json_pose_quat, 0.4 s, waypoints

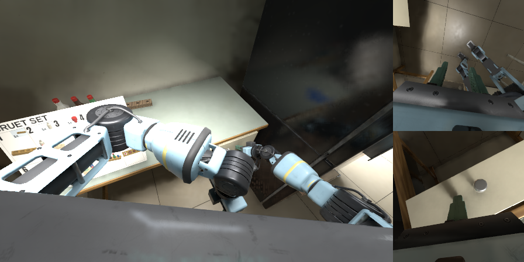R 611 -191 710, 58 51 -63, -45 85 27, 0. L 259 -61 914, -1 0 -100, -88 -47 1, 50. Base. Head 5 50. Camera 129 6 1406, 64 6 -77, 9 -100 0
{"right": {"position": [0.611, -0.191, 0.710], "rotation": [0.368, -0.163, 0.889, 0.218], "gripper": 0.000}, "left": {"position": [0.259, -0.061, 0.914], "rotation": [0.003, 0.857, -0.515, -0.005], "gripper": 0.050}, "base": [0.000, 0.000, 0.000], "head": [0.089, 0.872]}

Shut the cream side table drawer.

{"right": {"position": [0.620, -0.186, 0.715], "rotation": [0.377, -0.162, 0.885, 0.221]}, "left": {"position": [0.260, -0.061, 0.913], "rotation": [0.004, 0.857, -0.515, -0.005]}}
